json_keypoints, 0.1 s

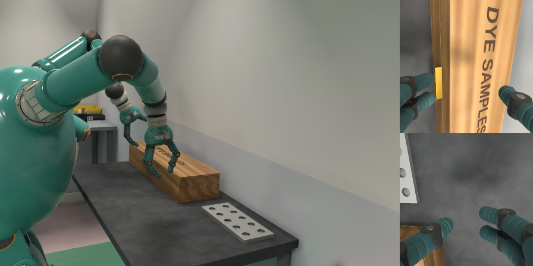R 360 -290 168, 17 1 -98, -98 1 -17, 28, tips 0 -23 146, 12 22 147, -12 22 147. L 452 132 179, 55 0 -84, 84 -1 54, 70, tips 0 44 145, 12 -43 146, -12 -42 146. Base. Camera -85 -1286 508, 49 85 -19, 87 -48 6
{"right": {"points": [339.5, -290.4, 286.6, 384.1, -289.7, 172.6, 336.8, -289.5, 164.2], "thumb": [0.0, -23.2, 145.8], "index": [11.5, 21.9, 147.0], "middle": [-11.5, 22.0, 146.7]}, "left": {"points": [387.1, 131.8, 279.2, 490.0, 131.5, 203.0, 414.9, 132.5, 154.2], "thumb": [0.0, 44.1, 145.5], "index": [11.5, -42.6, 146.3], "middle": [-11.5, -42.5, 146.5]}, "base": [0.0, 0.0, 0.000]}

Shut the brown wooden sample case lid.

{"right": {"points": [339.7, -290.4, 286.6, 384.6, -289.8, 172.7, 336.9, -289.5, 164.2], "thumb": [0.0, -23.3, 145.7], "index": [11.5, 21.7, 147.1], "middle": [-11.5, 22.5, 146.7]}, "left": {"points": [400.7, 157.7, 299.3, 494.6, 157.3, 212.1, 414.0, 158.2, 171.9], "thumb": [0.0, 44.4, 145.5], "index": [11.5, -42.9, 146.3], "middle": [-11.5, -42.8, 146.5]}}
